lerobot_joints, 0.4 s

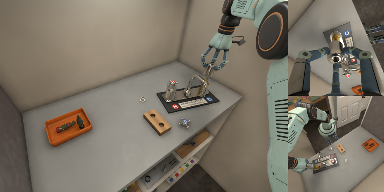R joints 46 31 57 8 84 -160, 420 -411 178, 1 1 -100, -40 92 0, 43, tips 0 -29 146, 25 14 146, -26 15 146. Torso joints 166. Base. Camera 122 237 490, 60 -48 -64, -59 -80 5
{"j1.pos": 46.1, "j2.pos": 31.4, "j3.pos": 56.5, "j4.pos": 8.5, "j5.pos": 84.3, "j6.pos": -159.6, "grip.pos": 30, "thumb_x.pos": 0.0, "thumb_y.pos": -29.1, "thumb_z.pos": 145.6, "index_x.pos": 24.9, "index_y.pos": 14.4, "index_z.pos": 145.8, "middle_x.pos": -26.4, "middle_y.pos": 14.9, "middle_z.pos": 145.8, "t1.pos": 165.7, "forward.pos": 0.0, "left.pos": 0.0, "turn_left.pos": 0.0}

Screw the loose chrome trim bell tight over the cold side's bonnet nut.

{"j1.pos": 46.4, "j2.pos": 31.7, "j3.pos": 58.3, "j4.pos": 8.4, "j5.pos": 82.4, "j6.pos": -163.7, "grip.pos": 20, "thumb_x.pos": 0.0, "thumb_y.pos": -14.1, "thumb_z.pos": 140.1, "index_x.pos": 5.7, "index_y.pos": 3.6, "index_z.pos": 137.4, "middle_x.pos": -7.7, "middle_y.pos": 4.7, "middle_z.pos": 137.8, "t1.pos": 165.7, "forward.pos": 0.0, "left.pos": 0.0, "turn_left.pos": 0.0}
